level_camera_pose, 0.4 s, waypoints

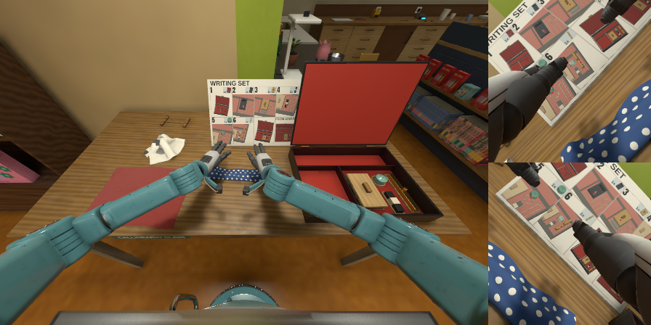R 62 506 403, -3 94 35, -8 -35 93, 30, tips 55 104 74, 27 144 97, 5 153 102. L -107 506 416, 8 94 34, -20 35 -91, 29, tips 56 -104 74, 27 -143 96, 4 -153 102. Base. Head 0 49. Camera 1362, 0 75 66, 100 0 0
R516626351497594535492465593030t500500500i500500500m500500500 L473626354508594534480535409029t500500500i500500500m500500500 B500500500 E500500

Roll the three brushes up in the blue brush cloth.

R511639345494592538488461591030i500499501 L474639348511592538475539412029t500499500i500499500m500500501
